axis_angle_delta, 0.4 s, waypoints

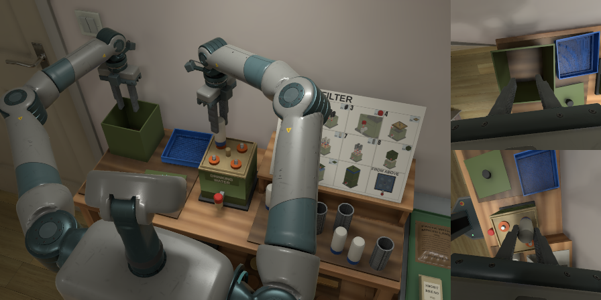R 651 107 255, 0 0 -100, 96 -27 0, 35. L 696 468 198, 0 0 -100, 6 -100 0, 46. Base. Camera -257 -295 1175, 64 27 -72, 35 -94 -4

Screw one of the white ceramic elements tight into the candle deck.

right position: 0.0 0.0 -0.2; rotation: -0.01 0.01 1.00 6.3; gripper: 4.3
left position: 0.0 0.0 0.0
base: 0.0 0.0 0.0
